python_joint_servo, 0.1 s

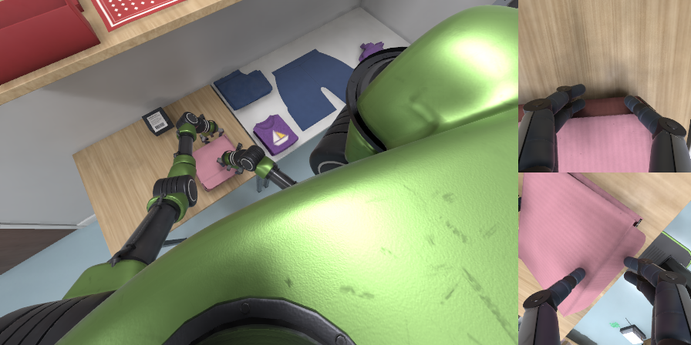R joints -19 -24 123 20 -49 155, 387 -75 927, 18 14 -97, -77 -60 -22, 54, tips 0 -36 145, 12 35 147, -12 35 147. L joints -25 35 43 41 -64 88, 619 -93 854, 14 -2 -99, -17 -99 0, 55, tips 0 37 146, 12 -35 147, -12 -35 147. Torso joints 732. Base. Camera 76 -30 1709, 26 -18 -95, -56 -83 0
right.servo_j([-0.337, -0.427, 2.143, 0.344, -0.847, 2.710])
right.gripper.move(0.054)
right.move_thumb(0.000, -0.036, 0.145)
right.move_index(0.012, 0.035, 0.147)
right.move_middle(-0.012, 0.035, 0.147)
left.servo_j([-0.432, 0.607, 0.743, 0.713, -1.123, 1.541])
left.gripper.move(0.055)
left.move_thumb(0.000, 0.037, 0.146)
left.move_index(0.012, -0.035, 0.147)
left.move_middle(-0.012, -0.035, 0.147)
torso.move(0.732)
base.move(0.000, 0.000, 0.000)

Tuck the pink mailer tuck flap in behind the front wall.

right.servo_j([-0.333, -0.437, 2.142, 0.362, -0.820, 2.691])
right.gripper.move(0.055)
left.servo_j([-0.432, 0.607, 0.744, 0.713, -1.124, 1.541])
